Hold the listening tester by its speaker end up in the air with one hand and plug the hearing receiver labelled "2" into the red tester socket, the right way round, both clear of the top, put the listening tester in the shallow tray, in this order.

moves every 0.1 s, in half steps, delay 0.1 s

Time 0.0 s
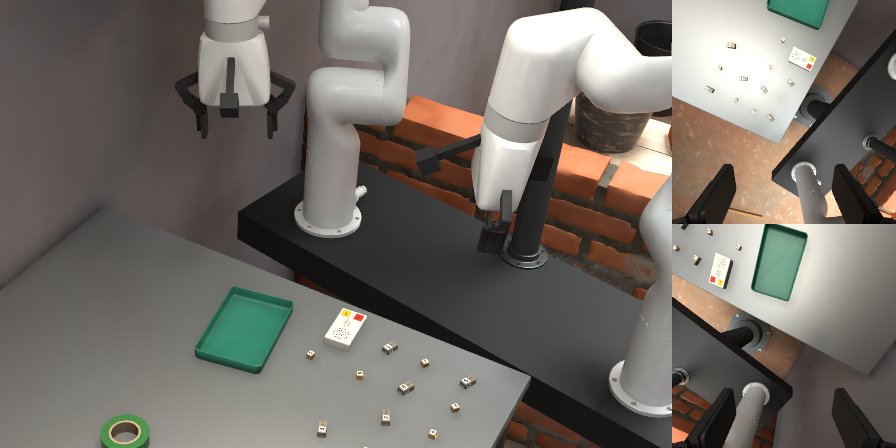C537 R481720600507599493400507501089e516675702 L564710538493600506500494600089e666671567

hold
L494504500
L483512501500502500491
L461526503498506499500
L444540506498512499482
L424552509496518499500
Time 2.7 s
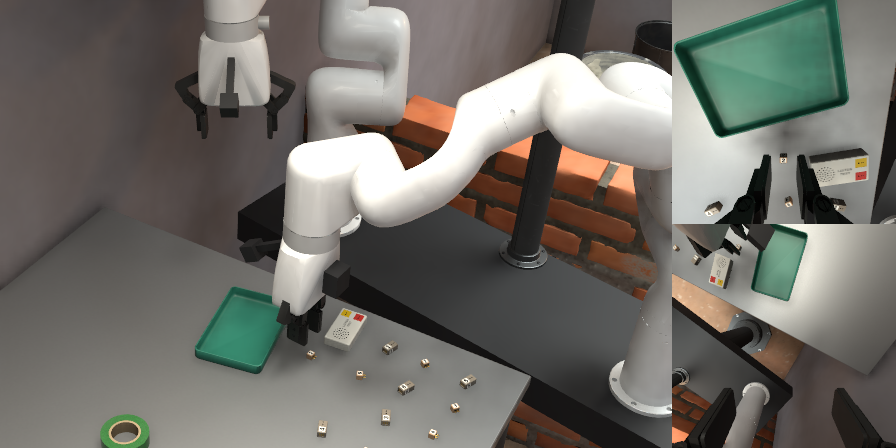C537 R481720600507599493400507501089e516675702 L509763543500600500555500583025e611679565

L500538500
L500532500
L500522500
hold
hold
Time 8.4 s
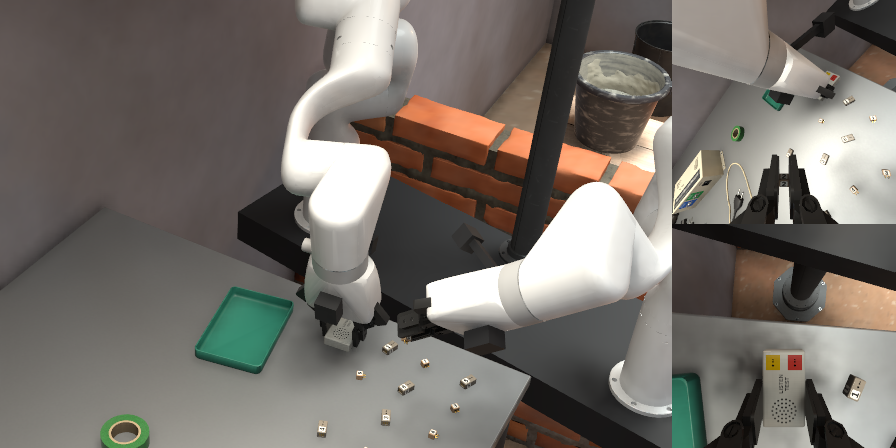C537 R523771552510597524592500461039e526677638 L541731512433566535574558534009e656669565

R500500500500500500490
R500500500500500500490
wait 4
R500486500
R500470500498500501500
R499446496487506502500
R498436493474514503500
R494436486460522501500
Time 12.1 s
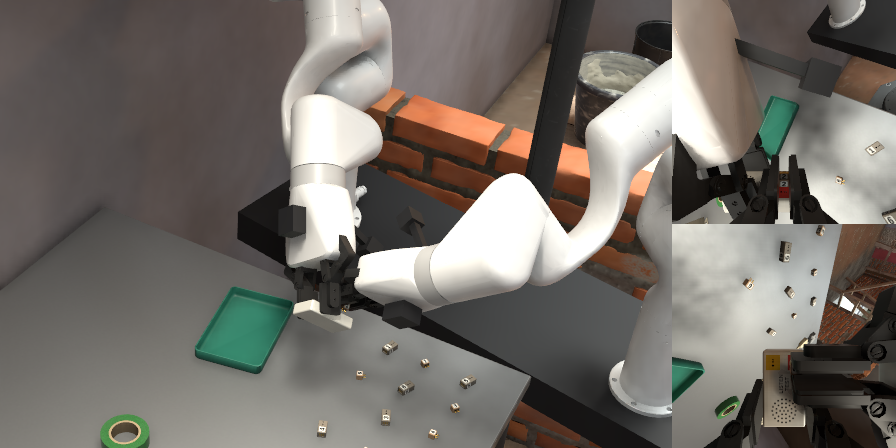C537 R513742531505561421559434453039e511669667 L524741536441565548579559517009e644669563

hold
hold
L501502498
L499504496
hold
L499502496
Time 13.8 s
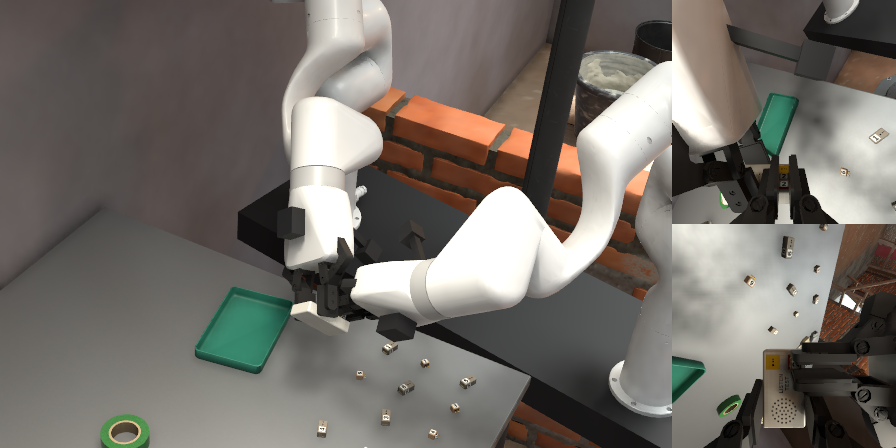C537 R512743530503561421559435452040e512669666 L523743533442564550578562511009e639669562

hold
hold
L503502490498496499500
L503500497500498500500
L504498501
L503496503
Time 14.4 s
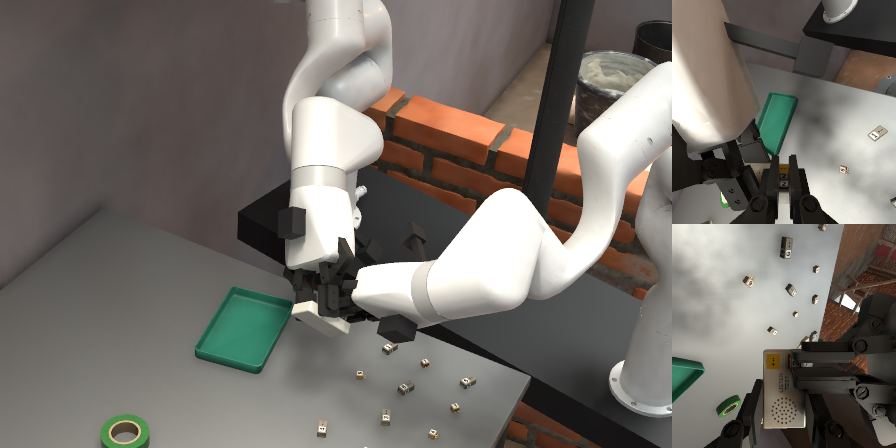C537 R512743530504561421559435452039e512669666 L523743533442564550578562511009e640669562

L503496505
hold
hold
hold
L501498502499500502510
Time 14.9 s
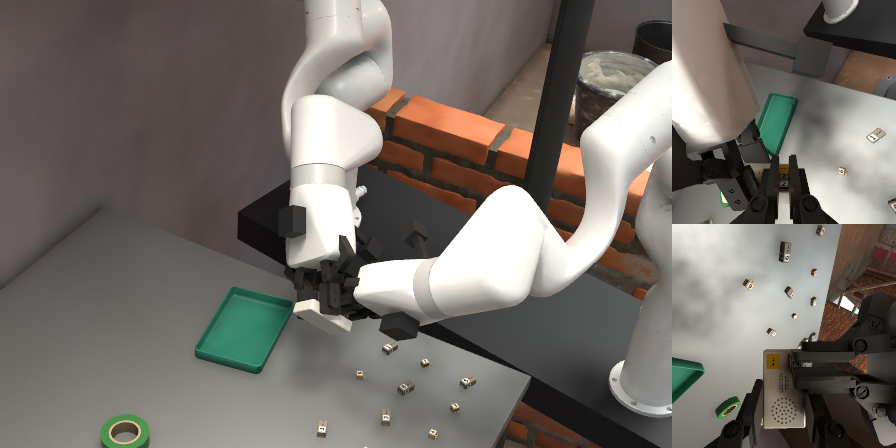C537 R513742531505562421559434452039e511669667 L523743533442564549578562512009e641669562

L501498502499500502505
hold
hold
hold
L507492496
L517482493
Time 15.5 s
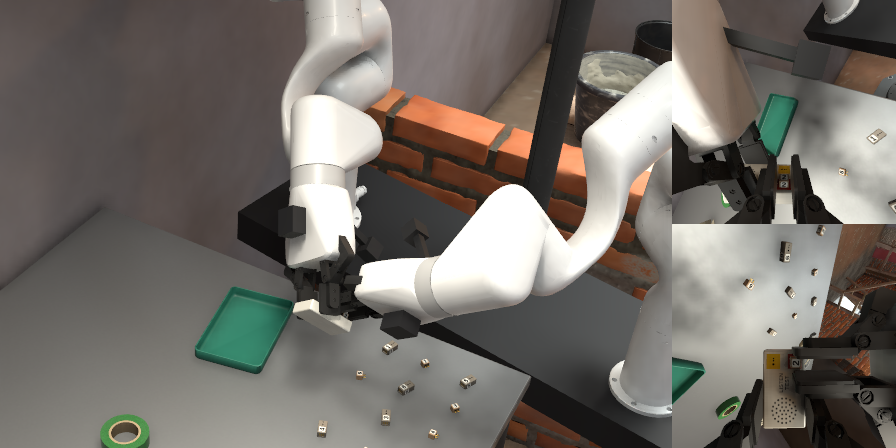C537 R513742531505562421559434452039e511669667 L524742534441564549577562512014e641669562

L529466480500500500500
R500500500501500498500 L538456470
R494502507502506492500 L542444452
R486504512505514485500 L540438437500500500526
R477508522511528472500 L534444437
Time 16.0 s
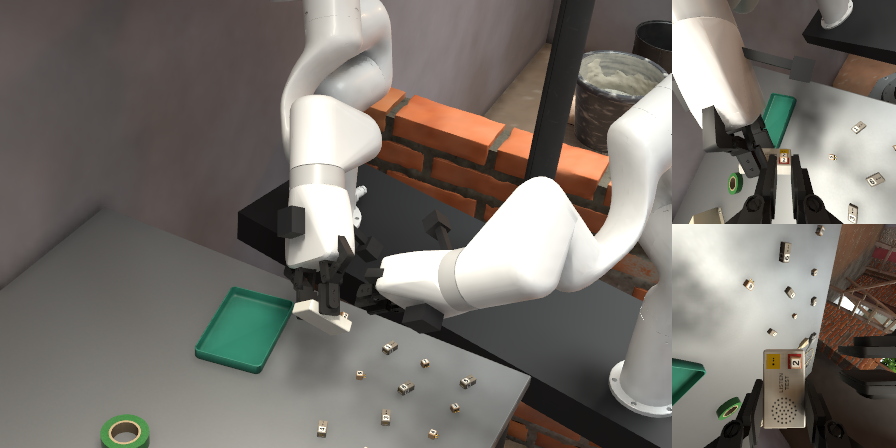C537 R512742531505562422555433450039e511669668 L532732526441564549577562512014e648669563

R471512527516538461500 L530452442
R470512531518548453500 L523464459
R468514530521554450500 L514474469
R469510528519558449500 L506490487
R469512526519562451500 L502496494
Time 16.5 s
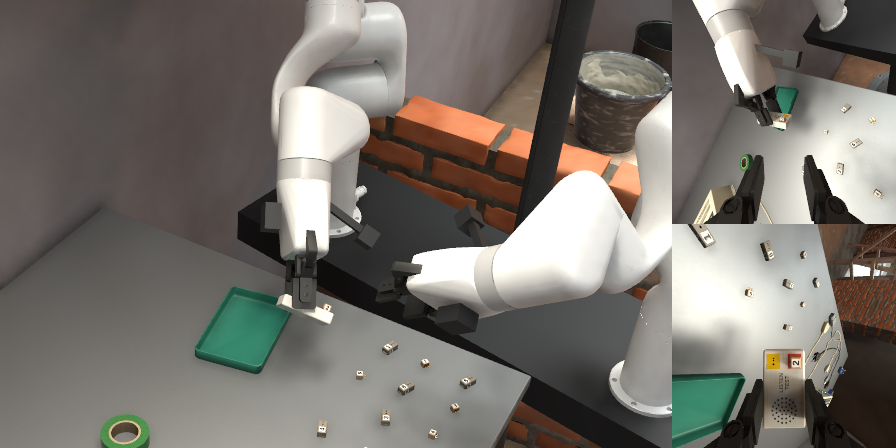C537 R506745538501570429514429431039e515669672 L537723516441564549577562512040e647669562

R471510527518564453500
R472508525518564453500
R472508525518566455500
R474510525517568457500
R475512526516570461500
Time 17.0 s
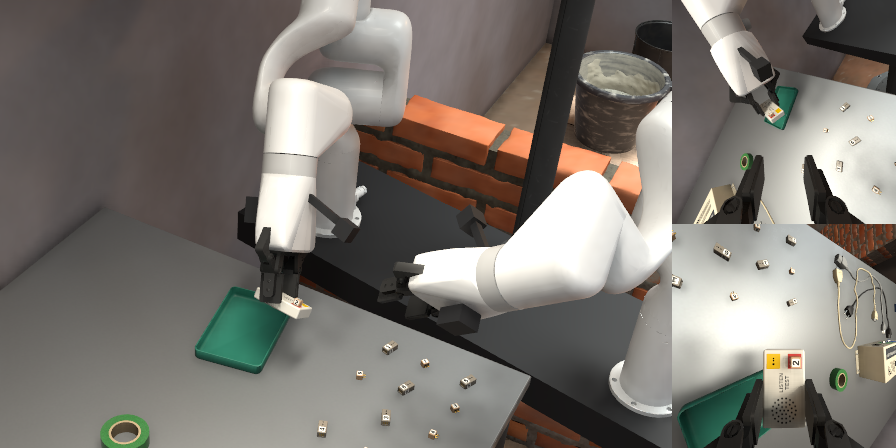C537 R498748545496582442443451434039e520669675 L537723515441564549578562512040e647669561

R474512525513572462500
R474514525513572464500
R474516525512572466500
R472520525512574468500
R474526525512574472500
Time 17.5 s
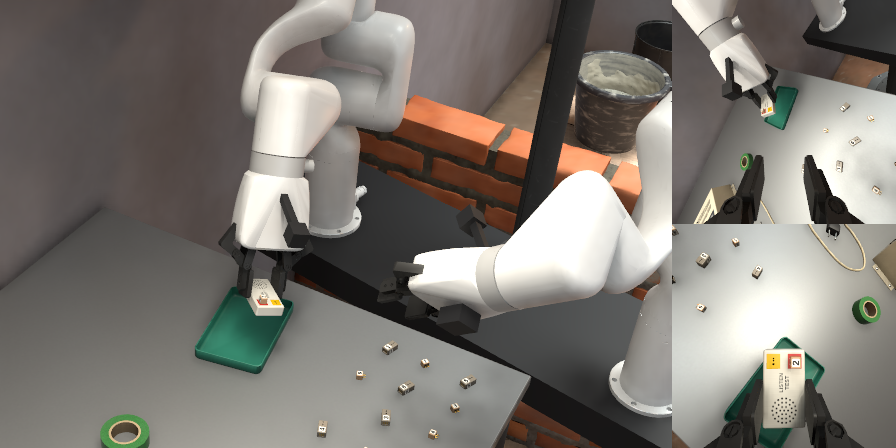C537 R492751550492589454406478473039e522669675 L537723515441564549578562512040e647669561

R480534519511570476500
R488540513508562480500
R494540507506544487500
R497534503504526493500
R502520501
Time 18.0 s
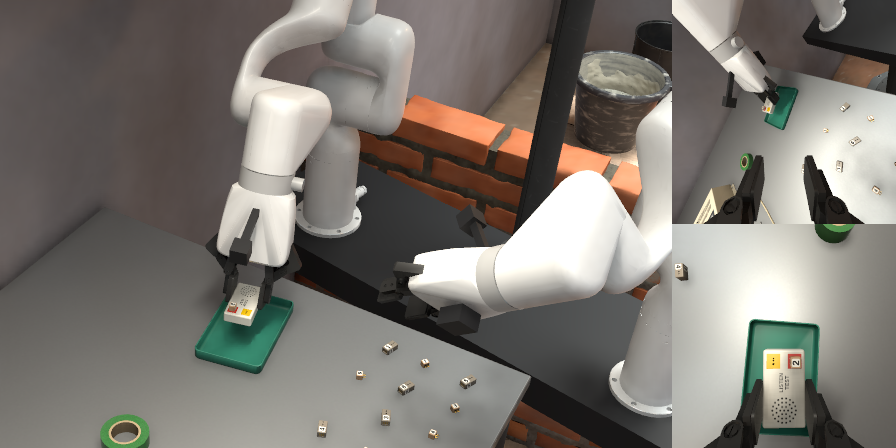C537 R488759555488594467403497526039e521669670 L537723515441564549578562512040e647669561

hold
hold
hold
hold
R501510498
R501520498
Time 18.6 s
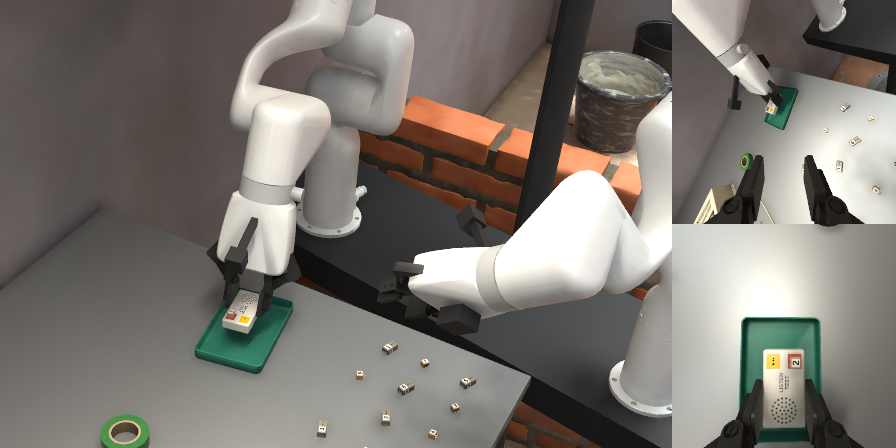C537 R488762555488594469405498530039e521669668 L537723515441564549578562512040e647669561

R502532499
R502532499498500499500
R502528499
R502520501
hold
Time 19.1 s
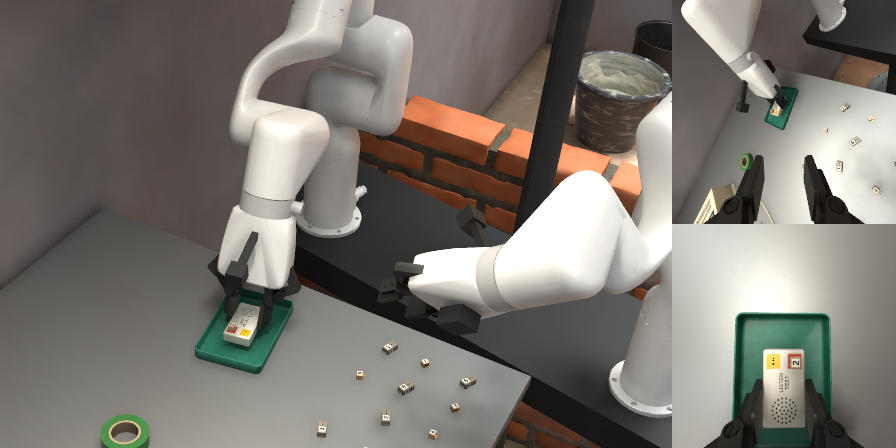C537 R488768554488594469405498530039e519669665 L537723515441564549578562512040e647669561

hold
hold
R500500500500500500512
hold
hold
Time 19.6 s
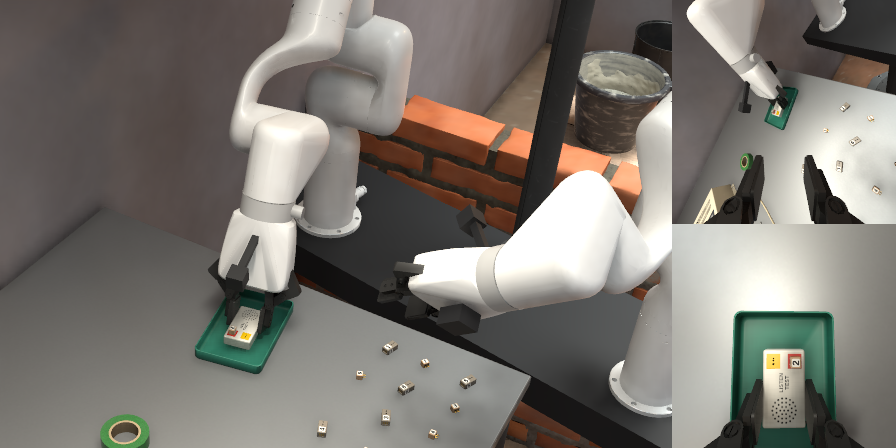C537 R489769554488594468405498530042e519669665 L537723515441564549578562512040e647669561

hold
R500498500
R500488500
R500474500
R499450502493500502500
R501434504484500506500
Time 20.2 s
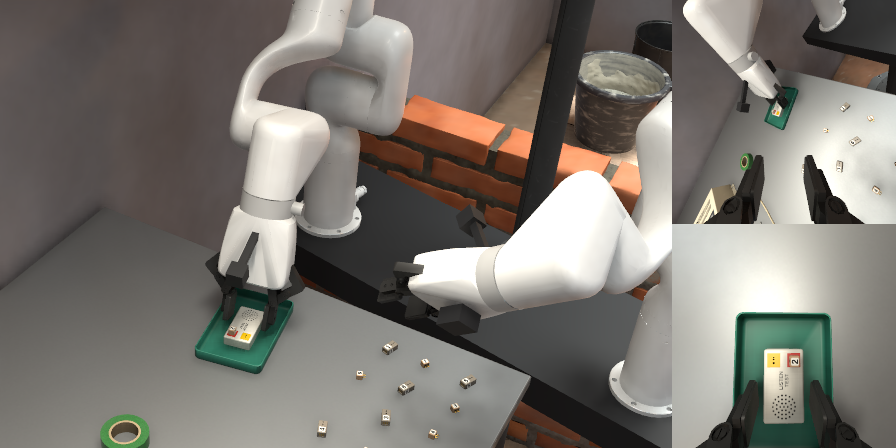C537 R489767554488594468405498530052e520669666 L537723515441564549578562512040e647669561

R502422507467500511500
R505426510456498514500
R506432514454498513500
R504438514459498513500
R505450512468500509500
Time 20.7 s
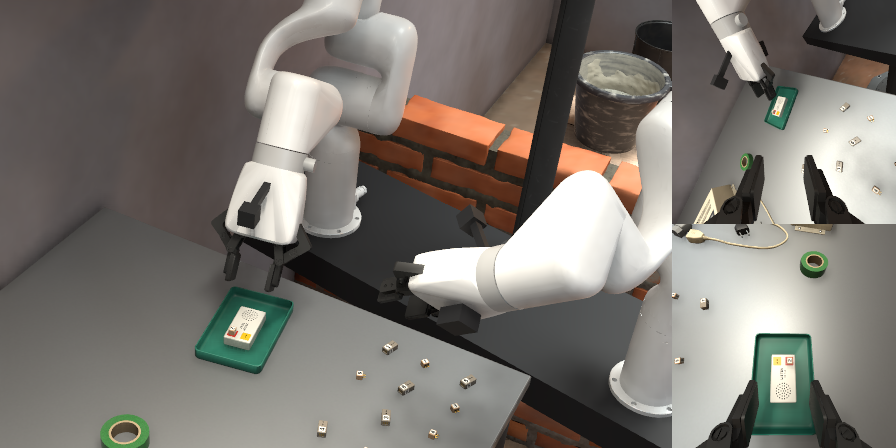C537 R489748556480579442404498529052e528670686 L537723515441564549578562512040e647669561

R502464509479500506500
R501480502
R500492500496500501500
hold
hold
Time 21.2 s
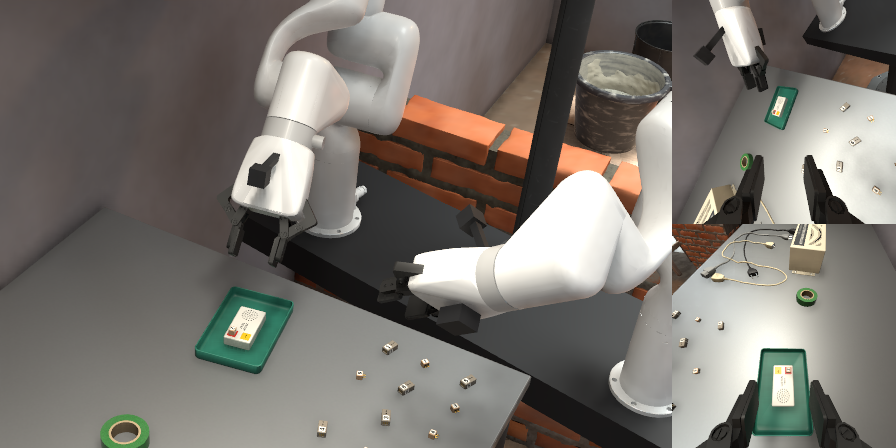C537 R490742558478570432404498529052e530671690 L537723515441564549578562512040e647669561

hold
R500502500
hold
hold
hold
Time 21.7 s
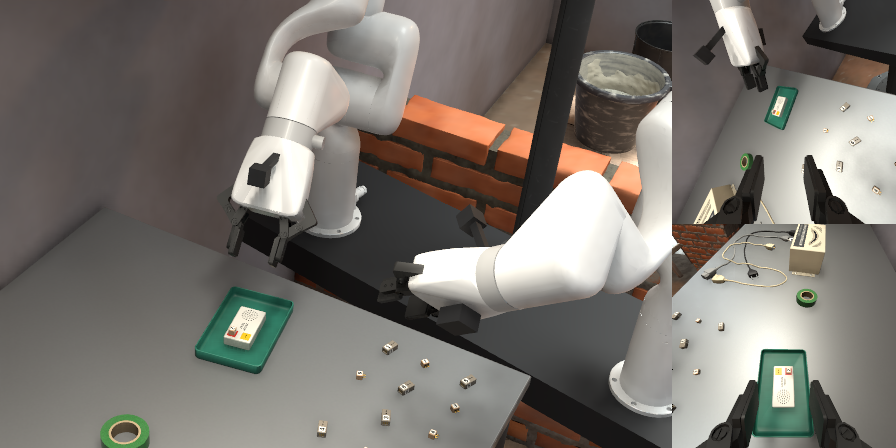C537 R490742558478570432404498530052e530671690 L537723515441564549578562512040e647669561

hold
hold
hold
hold
hold
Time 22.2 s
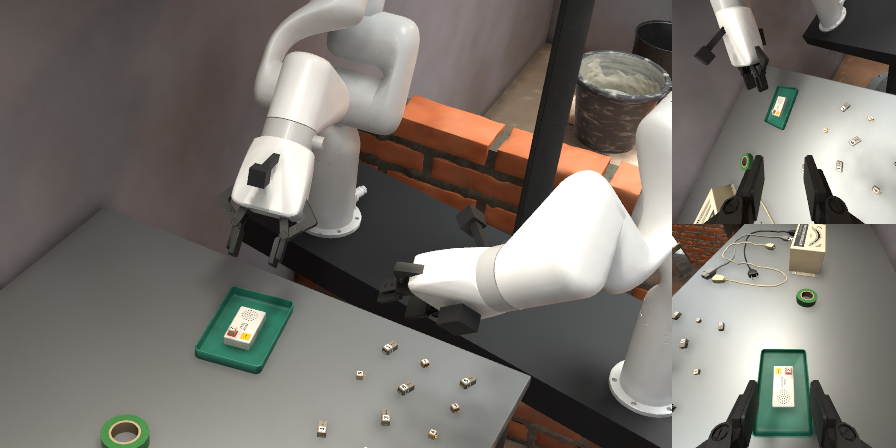C537 R490742558478570432404498530052e530671690 L537723515441564549578562512040e647669561

done
